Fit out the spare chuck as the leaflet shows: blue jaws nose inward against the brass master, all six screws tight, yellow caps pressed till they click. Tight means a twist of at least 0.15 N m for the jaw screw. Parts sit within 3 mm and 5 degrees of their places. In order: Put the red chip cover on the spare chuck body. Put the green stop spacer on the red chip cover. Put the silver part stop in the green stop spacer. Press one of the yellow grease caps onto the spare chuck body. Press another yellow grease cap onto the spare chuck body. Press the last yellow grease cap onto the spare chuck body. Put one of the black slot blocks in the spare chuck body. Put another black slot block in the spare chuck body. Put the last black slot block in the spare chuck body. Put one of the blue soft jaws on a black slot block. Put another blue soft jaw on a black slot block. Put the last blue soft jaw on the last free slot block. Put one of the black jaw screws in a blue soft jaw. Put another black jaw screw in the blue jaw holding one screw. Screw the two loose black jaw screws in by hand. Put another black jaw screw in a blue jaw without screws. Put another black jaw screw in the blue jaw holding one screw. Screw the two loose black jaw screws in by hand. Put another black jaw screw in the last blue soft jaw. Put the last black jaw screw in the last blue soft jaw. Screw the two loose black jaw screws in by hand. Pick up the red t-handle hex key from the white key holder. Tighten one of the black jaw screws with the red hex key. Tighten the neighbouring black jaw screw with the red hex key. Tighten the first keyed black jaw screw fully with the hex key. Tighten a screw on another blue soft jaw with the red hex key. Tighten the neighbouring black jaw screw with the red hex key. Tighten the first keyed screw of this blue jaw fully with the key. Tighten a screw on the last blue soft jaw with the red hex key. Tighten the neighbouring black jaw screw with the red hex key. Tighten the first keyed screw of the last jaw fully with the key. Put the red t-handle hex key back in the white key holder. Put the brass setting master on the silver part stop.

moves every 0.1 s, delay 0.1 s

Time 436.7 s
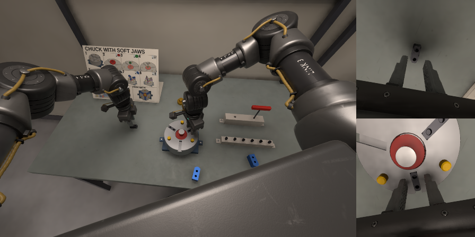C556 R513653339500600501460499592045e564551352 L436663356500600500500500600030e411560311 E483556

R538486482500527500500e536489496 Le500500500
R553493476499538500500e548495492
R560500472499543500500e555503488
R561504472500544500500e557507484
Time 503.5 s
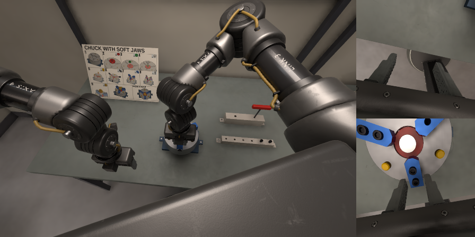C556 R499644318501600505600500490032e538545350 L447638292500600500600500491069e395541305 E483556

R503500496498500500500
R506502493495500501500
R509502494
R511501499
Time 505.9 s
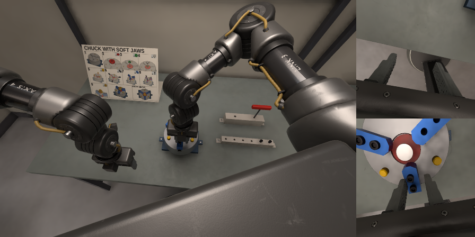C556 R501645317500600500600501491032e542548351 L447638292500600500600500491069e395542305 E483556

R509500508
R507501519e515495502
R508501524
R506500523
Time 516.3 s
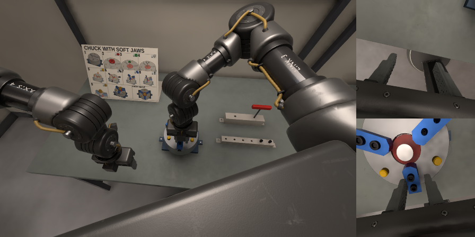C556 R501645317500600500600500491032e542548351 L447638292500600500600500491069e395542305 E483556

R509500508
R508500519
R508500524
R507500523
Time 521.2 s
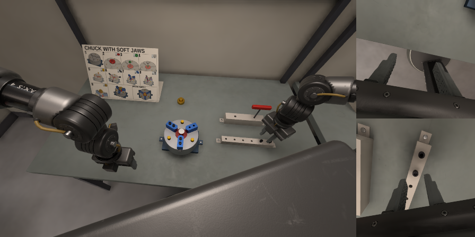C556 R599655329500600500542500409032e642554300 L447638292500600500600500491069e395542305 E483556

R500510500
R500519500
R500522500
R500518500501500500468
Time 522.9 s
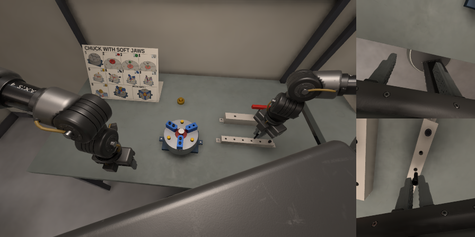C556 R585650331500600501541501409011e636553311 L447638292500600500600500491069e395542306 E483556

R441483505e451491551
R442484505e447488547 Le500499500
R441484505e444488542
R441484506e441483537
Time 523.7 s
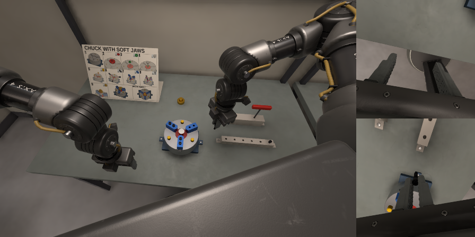C556 R532635337500600500541500409011e583539348 L447637292500600500600500491069e395541305 E483556

R446485505
R459495504
R474503503
R488505501
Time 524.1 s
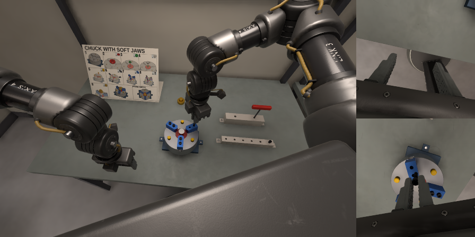C556 R512631339501600500541500409011e565538351 L447638292500600500600500491069e395542306 E483556

hold
R501500500
hold
hold
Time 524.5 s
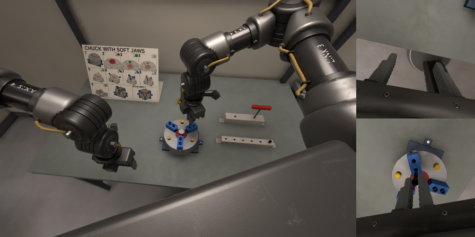C556 R510632339500600500541500409011e564539351 L447638292500600500600500491069e395542305 E483556

hold
R500508500501500500500
R500515499502500501500
R500516499
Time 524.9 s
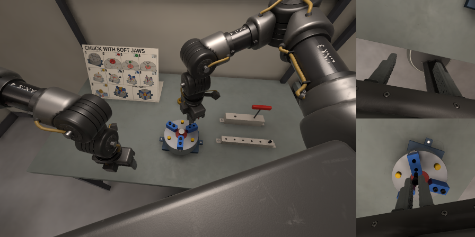C556 R510635339500600501541501409011e564541352 L447638292500600500600500491069e395542306 E483556

R500513500
R500515500
R500517500
R500514500e496508500
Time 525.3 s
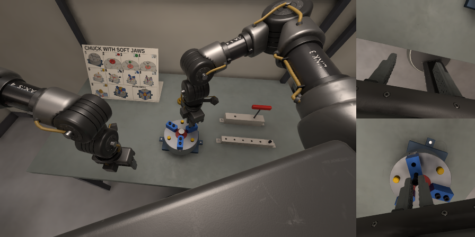C556 R510641339499600502541502409011e563547352 L447638292500600500600500491069e395542305 E483556

R500510500
hold
hold
R500501500
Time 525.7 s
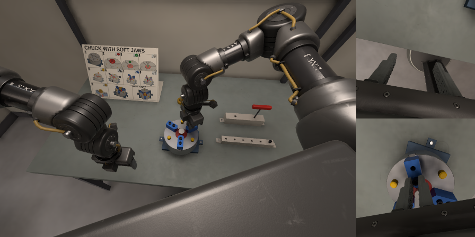C556 R510644339499600502541502409011e563547352 L447638292500600500600500491069e395541306 E483556

hold
R500501500500500500516
hold
hold
hold
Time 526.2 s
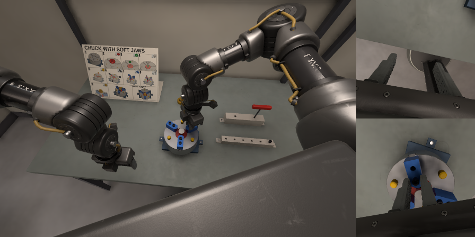C556 R510644339499600502541502409027e563548352 L447638292500600500600500491069e395541305 E483556

R501498500500500500506
R507490499
R517483498
R535489496
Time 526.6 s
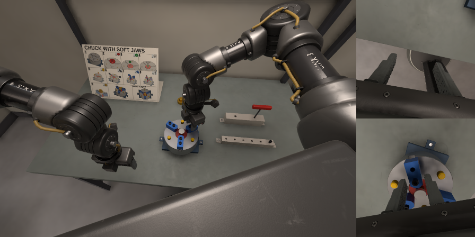C556 R514641338499600502541502409033e567545352 L447638292500600500600500491069e395541305 E483556

R552501494
R562508494
R563508494e563504481
R563508493499500499500
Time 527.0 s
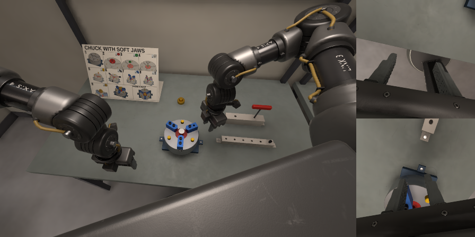C556 R537642336499600502541502409033e591546346 L447638292500600500600500491069e394541305 E483556

R561507493
R561507493
R561508493
R562508493
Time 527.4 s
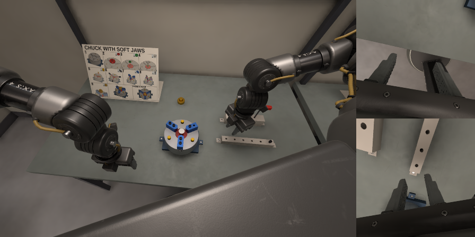C556 R564645333499600501541501409033e618549330 L447638292500600500600500491069e395541305 E483556

R562508494e552503448
R561507494499500499500
R560507494
R560507493
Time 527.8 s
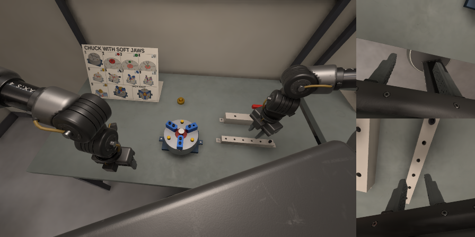C556 R590649331500600500542500409033e638551307 L447638292500600500600500491069e395541305 E483556

R557508493
R544511495
R527513498
R512509500
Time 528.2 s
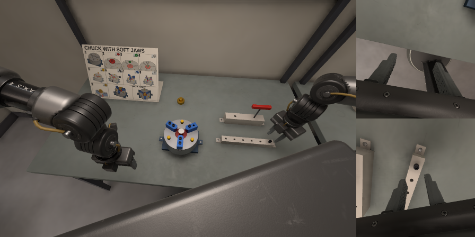C556 R608653329500600500541500409033e646554292 L447637292500600500600500491069e394541306 E483556

hold
hold
hold
R500510500
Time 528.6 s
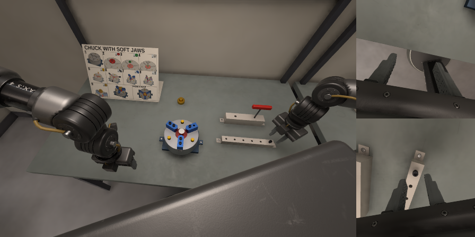C556 R609654328500600500542500409033e646554291 L447638292500600500600500491069e395541305 E483556

R499520500
R499523501
R500519501500501500467
R500510500
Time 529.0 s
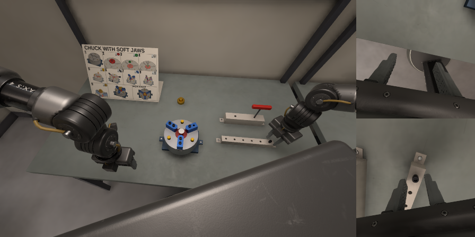C556 R609663328500600500541500409029e644555295 L447638292500600500600500491069e395541305 E483556

R500503499500500500500
hold
R499497500
R499485500
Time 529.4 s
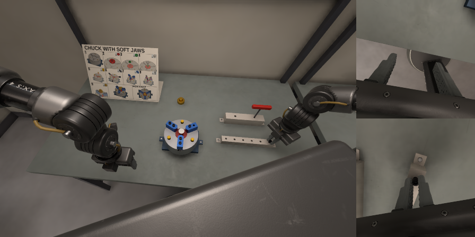C556 R609663329500600500541500409011e644555296 L447638292500600500600500491069e395541306 E483556

R496472500
R479469502
R458472505
R445478508
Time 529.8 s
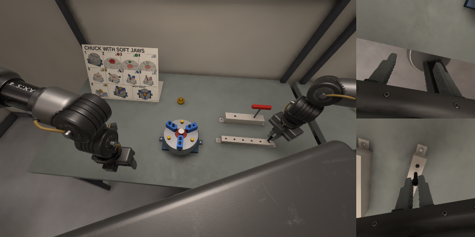C556 R600651330500600501541501409011e643553298 L447637292500600500600500491069e394541306 E483556

R439482509
R438485508
R439485507
R439484507
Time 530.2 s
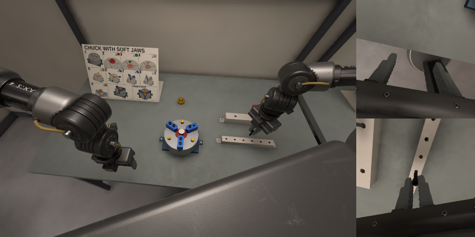C556 R575644333501600500541500409011e628551321 L447638292500600500600500491069e395541305 E483556

R438484507e446486549 Le500501500
R437483507e441482546
R439483509e440483538
R439484508e436477532
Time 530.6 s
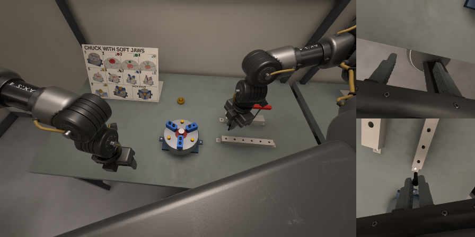C556 R549637336501600500541500409011e604545340 L447638292500600500600500491069e395541305 E483556

R438484507e435475527
R440484508e439481519
R442486507e443487513
R456495505
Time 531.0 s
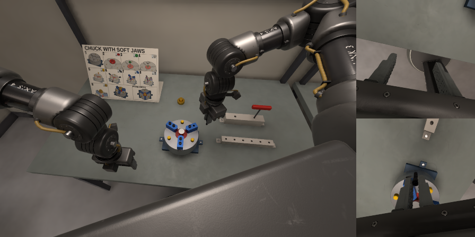C556 R523631340501600500541500409011e576536349 L447638292500600500600500491069e395542306 E483556

R472502504
R487504502
hold
hold
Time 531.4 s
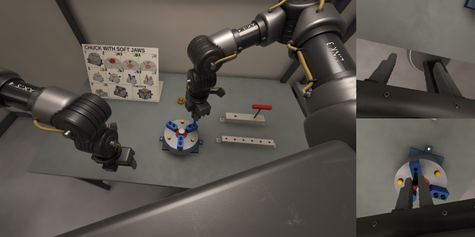C556 R515632341500600500541500409011e569537351 L447637292500600500600500491069e395541305 E483556

hold
hold
hold
R500508500500500502500
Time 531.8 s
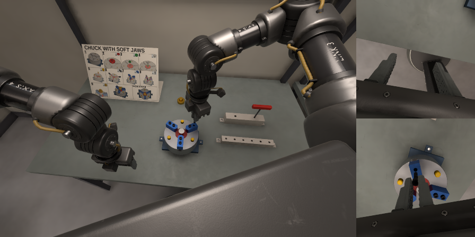C556 R515632341500600500541500409011e569537351 L447637292500600500600500491069e395541305 E483556

R501516500500500504500
R501517500
R501513501
R500514500
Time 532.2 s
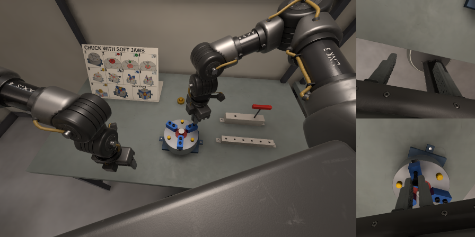C556 R515638341497600500541501409011e571542351 L447637292500600500600500491069e394541305 E483556

R499517500
R499515500
R500510500500500501500
R501505500
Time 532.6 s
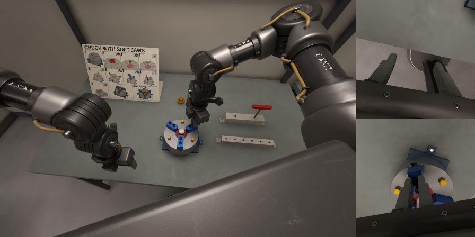C556 R515644341497600500541501409011e571547351 L447637292500600500600500491069e395541305 E483556

hold
hold
hold
R500502500499500500521
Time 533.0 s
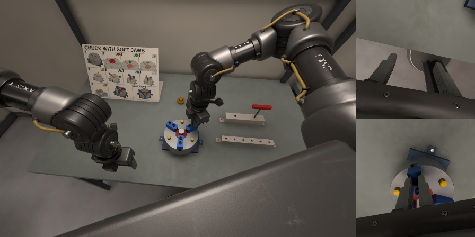C556 R516644341496600500541502409011e571547351 L447637292500600500600500491069e395541306 E483556

hold
hold
hold
R500499500
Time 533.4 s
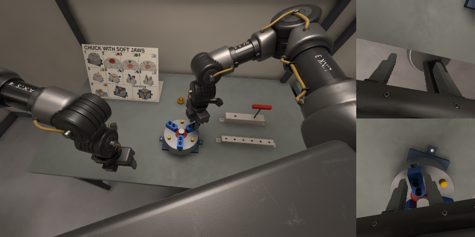C556 R515644341496600499541501409032e571548351 L447637292500600500600500491069e395541305 E483556

R502500504501500498500
R504500508501500496500
R500501510
R495500510
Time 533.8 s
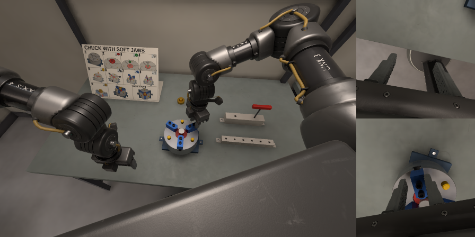C556 R516645344500600500541500409032e569547352 L447637292500600500600500491069e395541305 E483556

R488500502
R481500497501500500500
R476500495e476497502
R476499494
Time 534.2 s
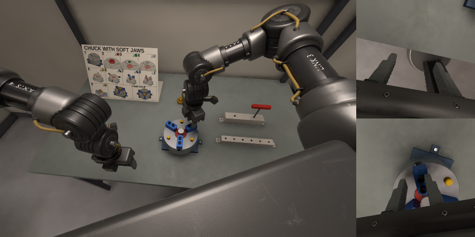C556 R510645343501600499542499409033e562547353 L447637292500600500600500491069e394541306 E483556

R484499492
R497499492
R518500502
R532500513
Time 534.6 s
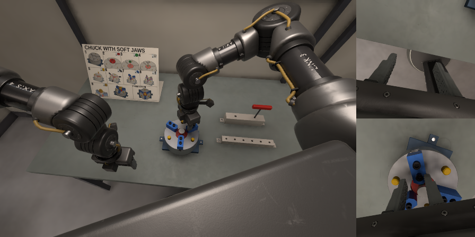C556 R511645340500600500541500409032e563547352 L447638292500600500600500491069e395541305 E483556

R523500516
R505500512
R488499503
R479499496
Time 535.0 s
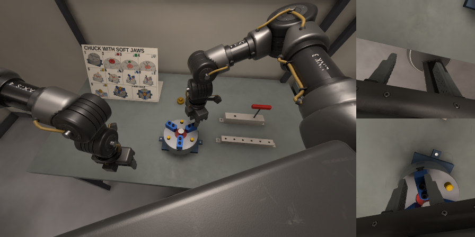C556 R515645345500600499542499409034e567547352 L447637292500600500600500491069e394541306 E483556

R474499494
R476500494
R485500492
R497499492
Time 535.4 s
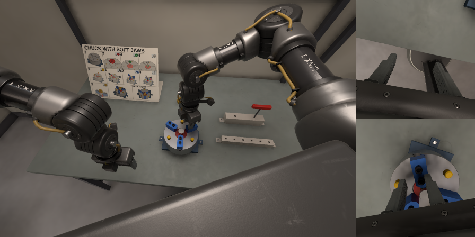C556 R508645341501600500542500409032e560548353 L447637292500600500600500491069e395541306 E483556

R516499502e517496499
R530500513e532494498
R522500515
R505500511
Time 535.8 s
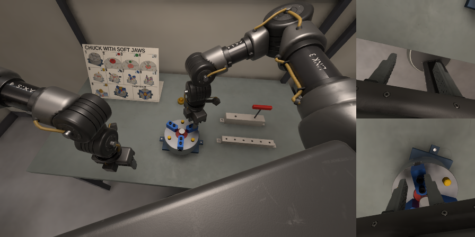C556 R516645344500600500541500409032e568547352 L447638292500600500600500491069e394541305 E483556

R489499503
R480499497
R474500494
R476500494
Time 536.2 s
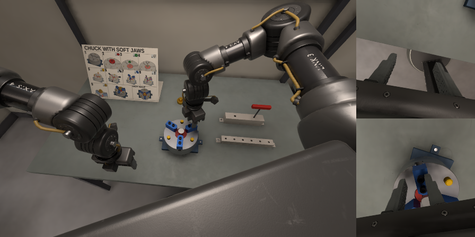C556 R511645343501600499542499409033e563547353 L447638292500600500600500491069e395542306 E483556

R485500492
R497499492
R517499502
R530500513
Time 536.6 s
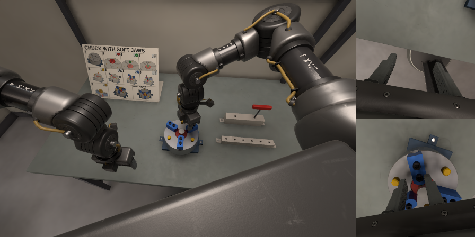C556 R511645340500600500541500409032e563547352 L447638292500600500600500491069e395541305 E483556

R522500515
R505500511
R489500503
R479500497
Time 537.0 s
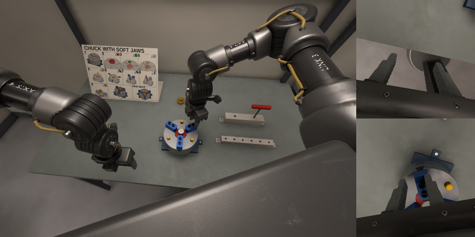C556 R515645345500600500542499409033e567548352 L447637292500600500600500491069e394542306 E483556

R474500494e476498502
R476500494
R484499492
R497499492
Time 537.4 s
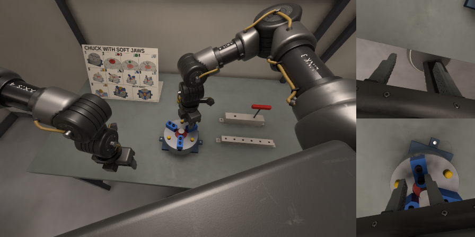C556 R508645341501600500542499409032e559548353 L447638292500600500600500491069e395542306 E483556

R517500502
R531500513
R523500516
R505500511
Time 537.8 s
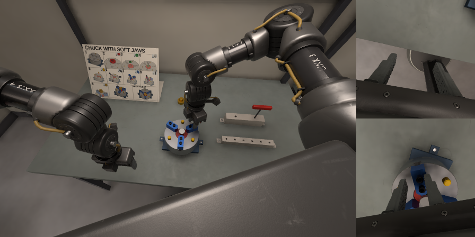C556 R516645344500600500541500409032e569547352 L447638292500600500600500491069e394542305 E483556

R488500502
R479500497
R474499494
R476499494
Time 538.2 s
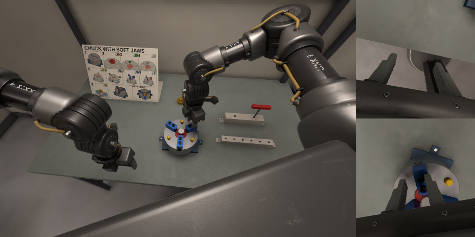C556 R511645343501600499542499409033e563548353 L447638292500600500600500491069e395542306 E483556

R484499492
R497499492e498498500
R516499502e518497499
R530500513e533496498
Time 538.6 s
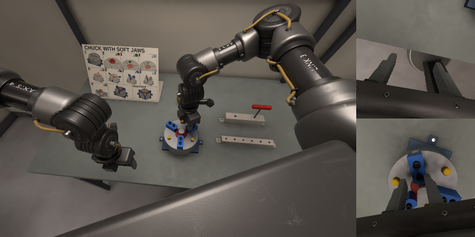C556 R511645340500600500541500409032e563547352 L447637292500600500600500491069e395541305 E483556

R522500516
R505500511
R489500503
R479500497
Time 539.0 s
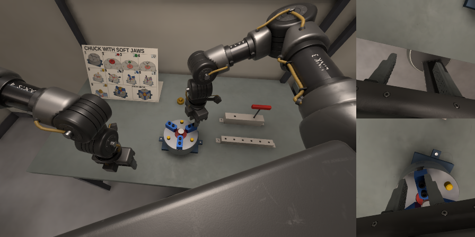C556 R514645345500600499542499409033e566547352 L447638292500600500600500491069e394542306 E483556

R474500494
R476499494
R485499492
R497499493
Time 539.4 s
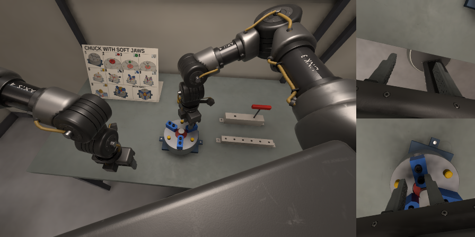C556 R508645341501600500541499409033e560548352 L447638292500600500600500491069e395542306 E483556

R516499502
R530500513
R522500515
R504500511e504495500
